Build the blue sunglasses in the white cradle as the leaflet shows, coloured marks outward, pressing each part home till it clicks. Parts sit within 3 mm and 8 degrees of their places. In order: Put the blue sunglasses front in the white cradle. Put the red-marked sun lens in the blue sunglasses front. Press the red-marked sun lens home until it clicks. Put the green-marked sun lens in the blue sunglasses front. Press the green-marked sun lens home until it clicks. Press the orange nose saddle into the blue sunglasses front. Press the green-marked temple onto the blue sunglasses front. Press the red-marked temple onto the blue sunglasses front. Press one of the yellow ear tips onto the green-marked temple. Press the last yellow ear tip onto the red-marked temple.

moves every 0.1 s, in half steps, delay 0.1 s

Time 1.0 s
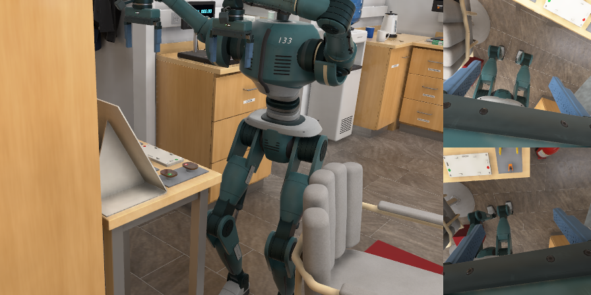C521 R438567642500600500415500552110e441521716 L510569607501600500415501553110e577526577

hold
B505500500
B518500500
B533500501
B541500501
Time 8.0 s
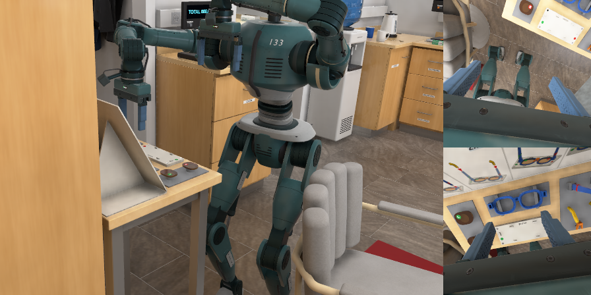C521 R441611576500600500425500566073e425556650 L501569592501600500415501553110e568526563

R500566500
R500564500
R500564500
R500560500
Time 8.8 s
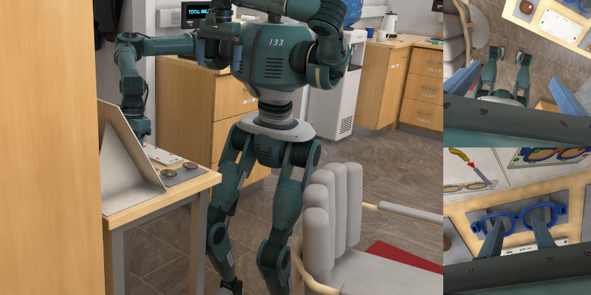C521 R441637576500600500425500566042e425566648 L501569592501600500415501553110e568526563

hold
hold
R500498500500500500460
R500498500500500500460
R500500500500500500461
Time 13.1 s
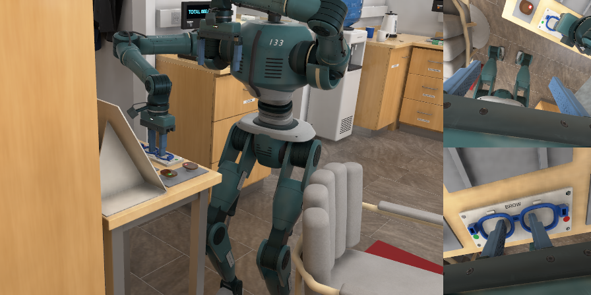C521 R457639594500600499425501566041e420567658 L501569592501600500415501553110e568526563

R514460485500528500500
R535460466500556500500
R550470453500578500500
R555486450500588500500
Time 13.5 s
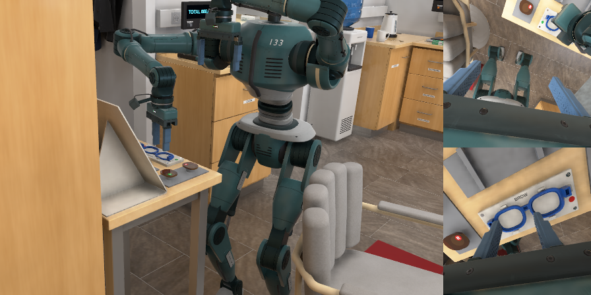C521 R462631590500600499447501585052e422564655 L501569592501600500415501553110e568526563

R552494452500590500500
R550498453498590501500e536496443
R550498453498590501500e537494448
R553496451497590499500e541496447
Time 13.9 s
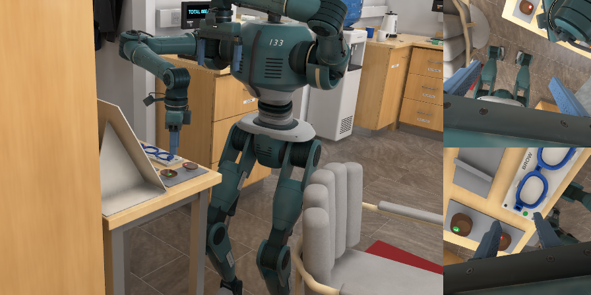C521 R473630579499600500510500600052e429564642 L501569592501600500415501553110e568526563

R553496451497582499500
R548498454498564501500
R537498465500542500500
R517498483499520498500
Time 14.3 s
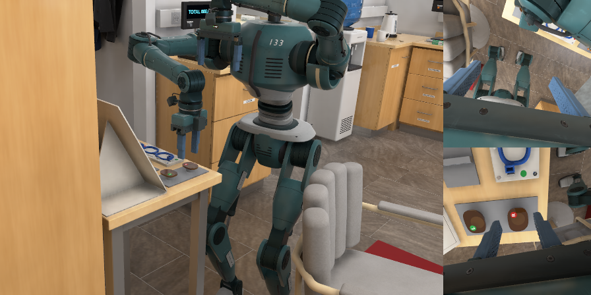C521 R483629570500600500559500581052e439564630 L501569592501600500415501553110e568526563

R505500497
hold
R500500500
R500504500500500500500
R498512501500504500500
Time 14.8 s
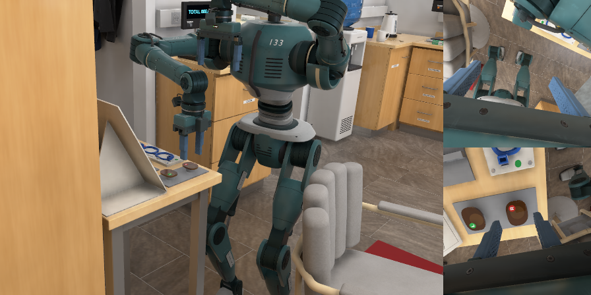C521 R485629568500600500563500577052e441564629 L501569592501600500415501553110e568526563

R498522504500506500500
R499530503500506500500
R500530500
R500526500
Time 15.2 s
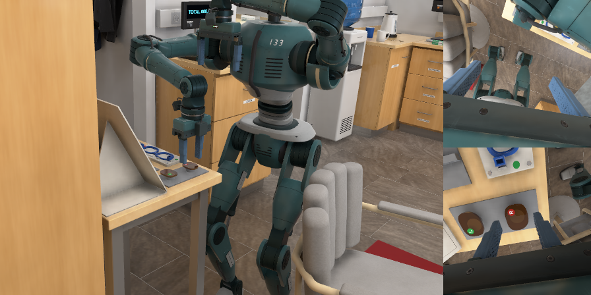C521 R484633569500600500566500575052e441566629 L501569592501600500415501553110e568526563

R500516500
R500508500
hold
hold
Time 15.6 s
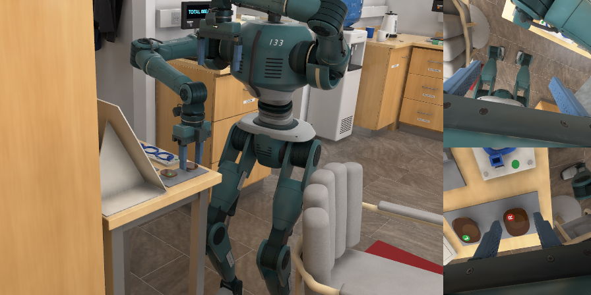C521 R484637569500600500566500575052e441568628 L501569592501600500415501553110e568526563

R500500500500500500460
R500500500500500500460
R500500500500500500460
R500500500500500500460
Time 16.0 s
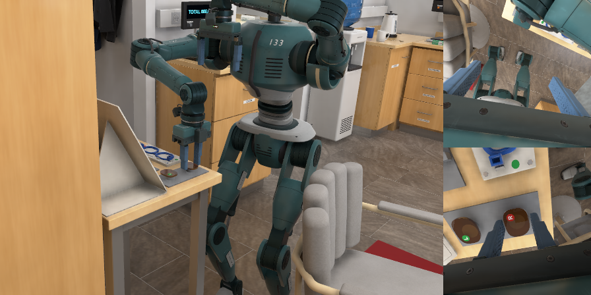C521 R484637569500600500566500575038e441568628 L501569592501600500415501553110e568526563

R500500500500500500490
R500500500500500500490
R500500500500500500490
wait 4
R495480503
R488464511
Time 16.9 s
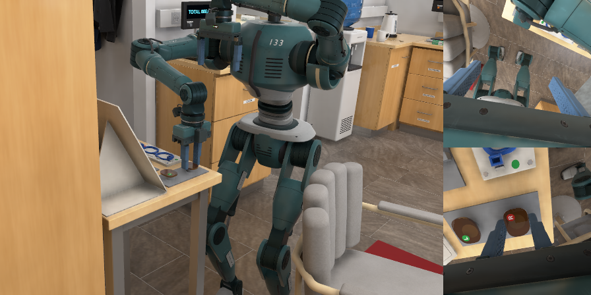C521 R484637569500600500566500575036e441568628 L501569592501600500415501553110e568526563

R466464531
R443476554
R429488566
R426496569
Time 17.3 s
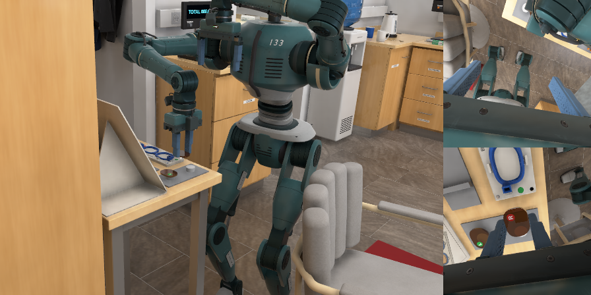C521 R478631575500600499566500575036e434564635 L501569592501600500415501553110e568526563

R424500570
R424500570
R427504570
R432508564e470498579
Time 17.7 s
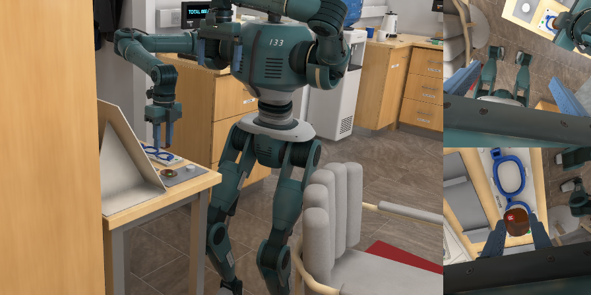C521 R460630592500600499566500575036e423564653 L501569592501600500415501553110e568526563

R452518546e481500557
R471524525
R488518511
hold
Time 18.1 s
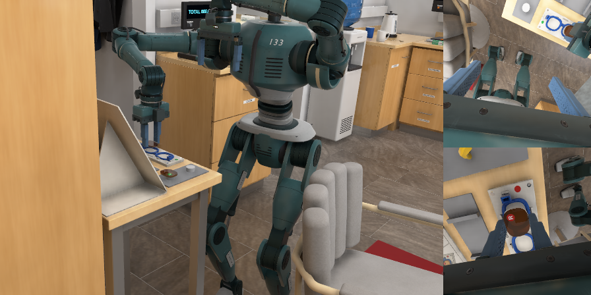C521 R451634600500600500566500575036e418564666 L501569592501600500415501553110e568526562

hold
hold
R498506501
R498512501
R498514501
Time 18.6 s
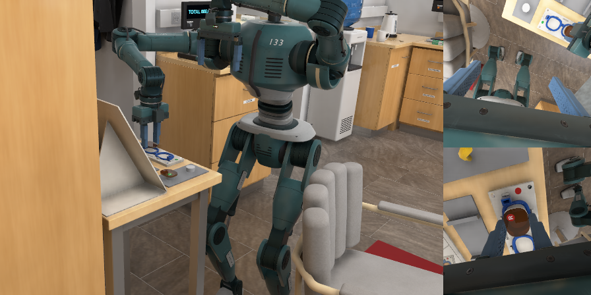C521 R450634600500600500566500575036e418565666 L501569592501600500415501553110e568526562

R500512500
R500512500
R500512500
hold
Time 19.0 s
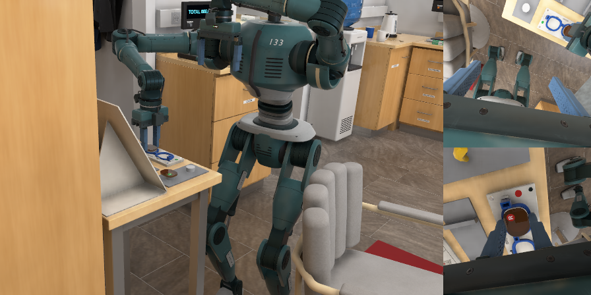C521 R450637600500600500566500575036e418566666 L501569592501600500415501553110e568526562

hold
hold
R500500500
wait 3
R500500500500500500510
R500500500500500500507
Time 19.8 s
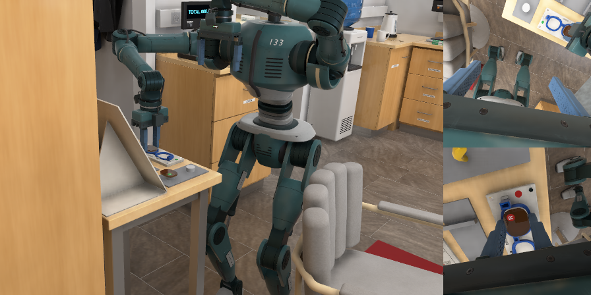C521 R450638600500600500566500575036e418566666 L501569592501600500415501553110e568526562

hold
hold
hold
R500494500
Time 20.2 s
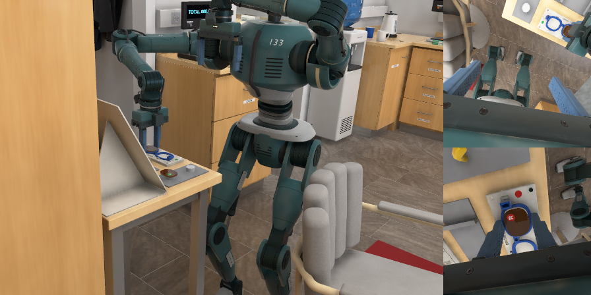C521 R450638600500600500566500575043e418566666 L501569592501600500415501553110e568526562

R500490500500500500478
hold
hold
hold
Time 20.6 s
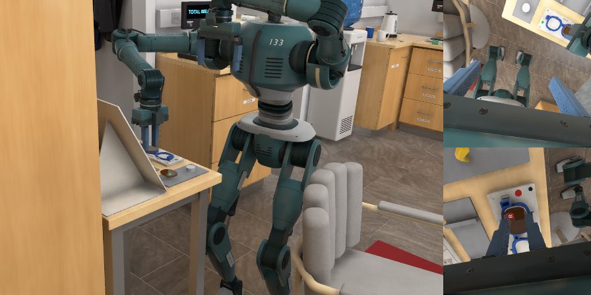C521 R450636600500600500566500575022e418566666 L501569592501600500415501553110e568526562

R500502500
R500506500
R500512500
R500516500
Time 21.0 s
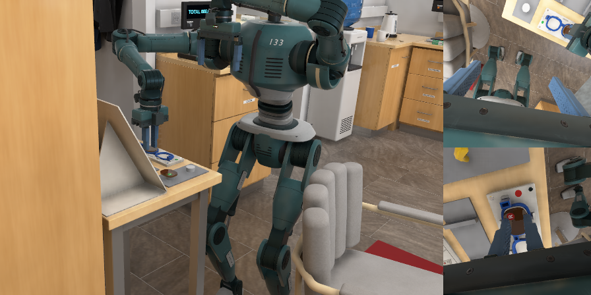C521 R450637600500600500566500575021e418566666 L501569592501600500415501553110e568526562

R500520500
R500526500
R500528500
hold
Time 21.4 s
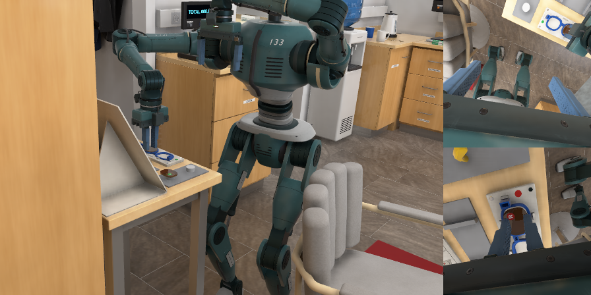C521 R450637600500600499566501575022e418566666 L501569593501600500415501553110e568526562

R500522500
R500512500
R500504500
R500504500500498500500
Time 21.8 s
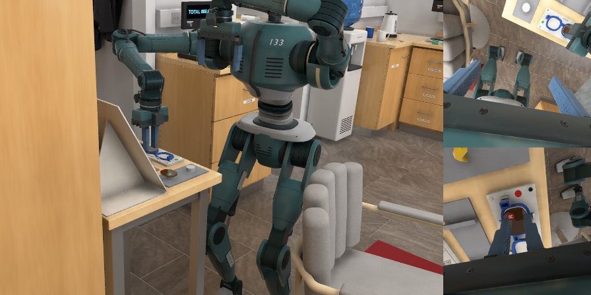C521 R450637600500600500566500575022e418566666 L501569592501600500415501553110e568526562

hold
R500504500500500500500
hold
R502496499500500500530
R504478492
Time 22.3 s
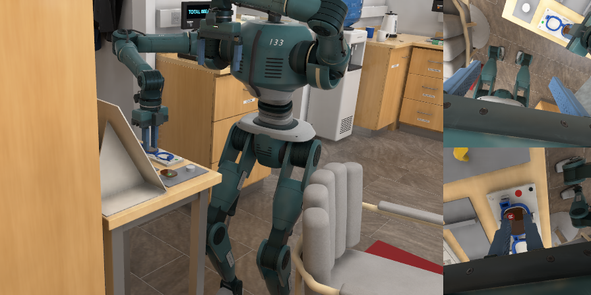C521 R450637600500600500566500575022e418566666 L501569592501600500415501553110e568526562

R512464472
R525468441500502500500
R535478417
R541490405501502502500
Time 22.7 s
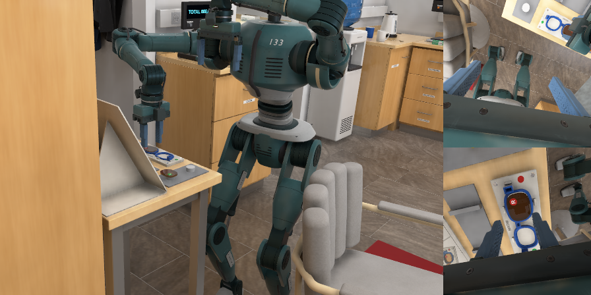C521 R452632596500600499566500575047e420564661 L501569592501600500415501553110e568526563

R544494402
R542496403498502501500e555500411
R542496403e561500416
R540498404498502501500e569502418
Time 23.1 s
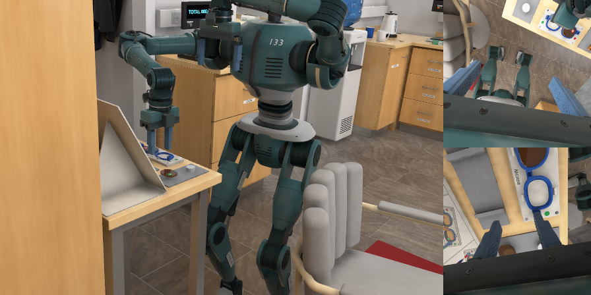C521 R461630577500600501567499574052e430564641 L501569592501600500415501553110e568526562

R537498413
R528496432498502501500
R518498456
R507500478
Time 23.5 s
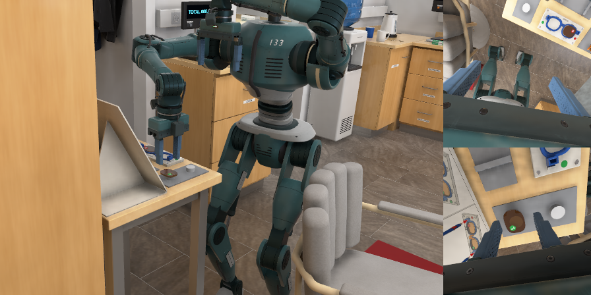C521 R470629556500600501568499573052e444565626 L501569592501600500415501553110e568526563

hold
hold
hold
R498510501500498500500
